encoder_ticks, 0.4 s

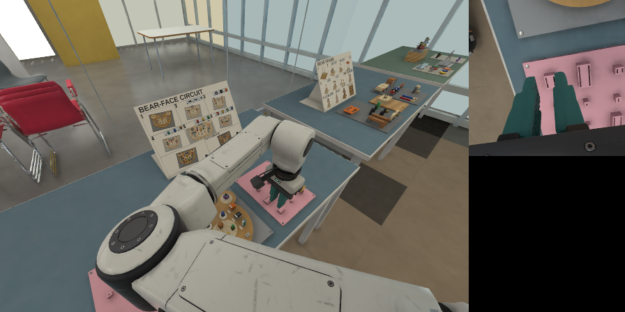R joints -34 71 96 112 -71 -92 11, 677 -165 109, 0 0 -100, 100 0 0, 19. Torso joints 456. Base. Camera 507 142 584, 57 -47 -67, -63 -78 0
1663,2861,3138,3322,1243,1004,2177,19,456,0,0,2048

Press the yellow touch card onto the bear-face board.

1855,2837,3093,3200,1259,1001,2116,19,456,0,0,2048
